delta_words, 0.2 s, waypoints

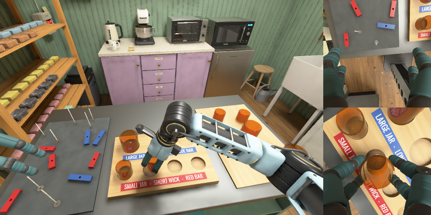R -29 451 286, -31 94 12, 37 0 93, 35, tips 19 -26 130, 19 26 130, -19 27 131, -19 -27 131. L -330 282 169, -1 98 21, 100 0 4, 112, tips 19 66 131, 19 -66 131, -19 -66 131, -19 66 131. Base. Camera 548, 0 62 78, 100 0 0

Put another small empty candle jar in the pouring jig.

R left 12 down 10 near 2 tipleft 1 close 15t499517495i500470488m500470488r500531488 L right 0 B500500500
